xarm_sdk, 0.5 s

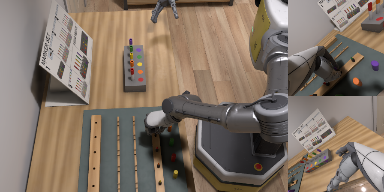R 526 -186 139, -2 90 -43, 91 -16 -38, 104, tips 9 -10 133, 25 112 135, 6 113 135, -11 113 131. L 504 417 54, 0 1 -100, -100 -1 0, 1, tips 16 -37 134, 17 -61 135, 7 -48 73, -11 -45 64. Base. Camera 460 1104 1145, 8 -62 -78, -99 -13 0
right.set_servo_cartesian([526.1, -186.0, 139.5, -138.5, -55.3, 43.9])
right.set_gripper_position(850)
right.move_thumb(8.8, -10.0, 133.1)
right.move_index(24.8, 112.3, 134.9)
right.move_middle(6.5, 112.7, 135.3)
right.move_ring(-11.4, 113.1, 131.3)
left.set_servo_cartesian([504.2, 417.3, 54.2, 180.0, 0.4, -89.2])
left.set_gripper_position(12)
left.move_thumb(16.3, -36.8, 133.7)
left.move_index(17.3, -61.4, 135.2)
left.move_middle(6.8, -47.6, 72.5)
left.move_ring(-10.9, -44.6, 64.0)
base.move(0.0, 0.0, 0.0)

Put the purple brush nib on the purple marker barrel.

right.set_servo_cartesian([526.5, -186.3, 139.2, -138.5, -55.3, 44.0])
right.move_index(24.9, 112.2, 134.9)
right.move_middle(6.5, 112.7, 135.4)
right.move_ring(-11.4, 113.0, 131.4)
left.set_servo_cartesian([534.8, 334.1, 119.0, 180.1, 0.3, -91.8])
left.set_gripper_position(0)
left.move_thumb(16.4, -42.2, 132.7)
left.move_index(17.9, -57.5, 134.0)
left.move_middle(6.8, -47.5, 72.3)
